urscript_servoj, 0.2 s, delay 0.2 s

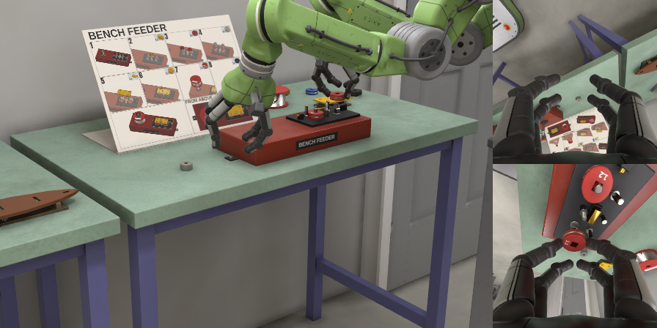R joints -38 4 37 72 86 158 113, 471 -15 119, 16 -36 -92, 91 42 -1, 32, tips 18 -24 147, 18 23 146, -18 10 142, -18 -10 143. L joints 78 -50 78 83 157 129 -56, 240 481 144, 40 3 -91, 42 88 22, 44, tips 18 30 147, 18 -30 147, -18 -30 147, -18 30 146. Torso joints 800. Base. Camera -848 1285 569, 75 -58 -33, -61 -79 0
servoj([-0.6592, 0.0680, 0.6463, 1.2567, 1.4957, 2.7636, 1.9781]) # right
rq_move(191) # right
set_thumb([0.018, -0.024, 0.147]) # right
set_index([0.018, 0.023, 0.146]) # right
set_middle([-0.018, 0.010, 0.142]) # right
set_ring([-0.018, -0.010, 0.143]) # right
servoj([1.3623, -0.8680, 1.3570, 1.4569, 2.7382, 2.2567, -0.9711]) # left
rq_move(167) # left
set_thumb([0.018, 0.030, 0.147]) # left
set_index([0.018, -0.030, 0.147]) # left
set_middle([-0.018, -0.030, 0.147]) # left
set_ring([-0.018, 0.030, 0.146]) # left
set_torso([0.800])
set_base([0.000, 0.000, 0.0000])

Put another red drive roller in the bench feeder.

servoj([-0.6581, 0.0728, 0.6009, 1.2555, 1.6024, 2.6522, 2.0945]) # right
rq_move(222) # right
set_thumb([0.018, -0.014, 0.144]) # right
set_index([0.018, 0.008, 0.141]) # right
servoj([1.3628, -0.8679, 1.3559, 1.4569, 2.7392, 2.2555, -0.9714]) # left
rq_move(166) # left
set_ring([-0.018, 0.030, 0.147]) # left
